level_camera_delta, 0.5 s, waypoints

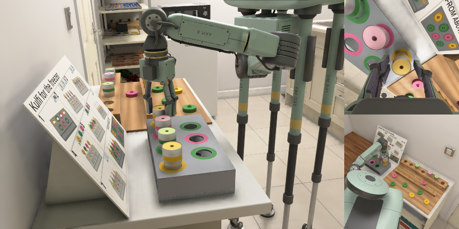R -50 328 856, 0 100 0, -85 0 52, 60. Base. Camera 1296, -2 37 93, 100 4 0

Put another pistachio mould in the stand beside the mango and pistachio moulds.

R480457527500500500500
